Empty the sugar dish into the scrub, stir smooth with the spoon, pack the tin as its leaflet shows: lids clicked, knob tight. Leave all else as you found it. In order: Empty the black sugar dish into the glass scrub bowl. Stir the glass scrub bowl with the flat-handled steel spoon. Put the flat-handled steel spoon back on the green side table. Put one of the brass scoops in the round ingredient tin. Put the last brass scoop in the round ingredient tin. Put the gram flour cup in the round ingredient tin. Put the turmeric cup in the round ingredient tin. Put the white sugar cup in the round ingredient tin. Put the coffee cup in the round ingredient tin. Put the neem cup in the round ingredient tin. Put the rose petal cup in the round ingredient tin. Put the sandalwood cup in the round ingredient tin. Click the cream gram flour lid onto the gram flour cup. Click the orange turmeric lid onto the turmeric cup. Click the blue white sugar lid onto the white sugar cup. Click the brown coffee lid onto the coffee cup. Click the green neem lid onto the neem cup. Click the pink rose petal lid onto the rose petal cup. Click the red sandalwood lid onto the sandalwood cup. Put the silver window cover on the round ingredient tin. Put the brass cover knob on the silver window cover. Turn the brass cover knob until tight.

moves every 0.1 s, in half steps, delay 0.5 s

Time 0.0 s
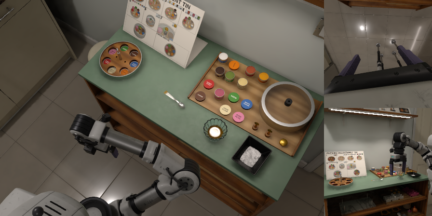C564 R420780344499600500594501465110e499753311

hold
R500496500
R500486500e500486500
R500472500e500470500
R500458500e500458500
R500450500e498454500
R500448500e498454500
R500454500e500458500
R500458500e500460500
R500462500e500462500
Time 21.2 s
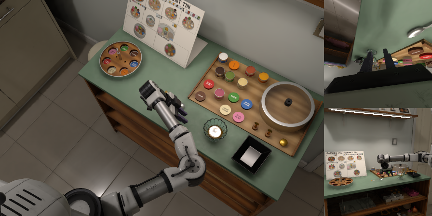C564 R501814391557579480500524597030e504763319

R482510550514536504500
R482510552516536504500
R482514552516536504500
R482520552516536504500
R485530548514530504500
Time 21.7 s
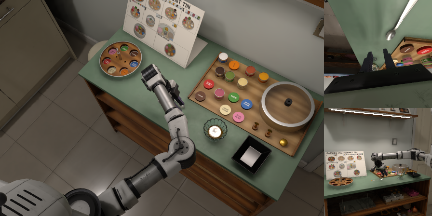C564 R496815404545585474531512594030e496758333

R488542541512524504500e464450537
R490538527510518503500e476442527
R500512512e490472511
hold
hold
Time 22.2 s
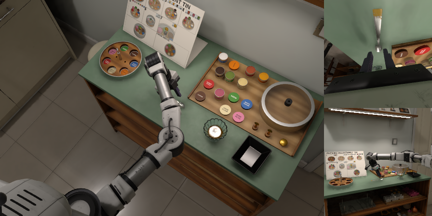C564 R492819418532590472561503580030e487762344

hold
R498502498
R499506494500504500500
R497508491500506498500
R497508491498506498500
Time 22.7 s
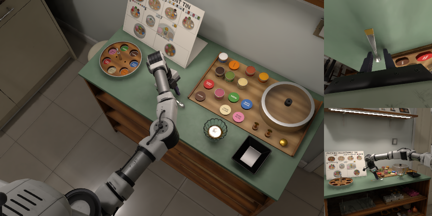C564 R490825423528592473568500573030e481756350

R497510493498504500500
R498512498
R500512500
R500510500
R500500500
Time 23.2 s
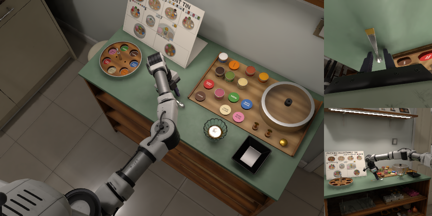C564 R490826421528592473570500571030e482757349

hold
hold
hold
hold
hold
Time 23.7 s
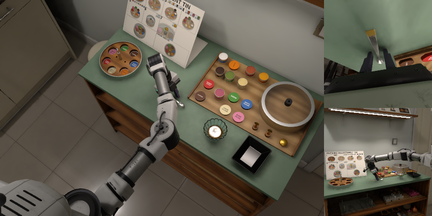C564 R489828421527592472571500570030e482758349

R500500500500500500470
hold
hold
hold
hold
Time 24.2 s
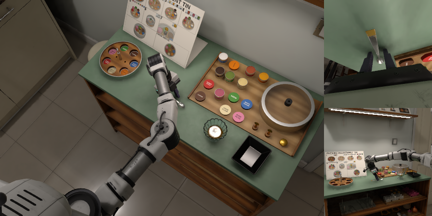C564 R489828421527592472571500570030e482758349

hold
hold
hold
hold
hold
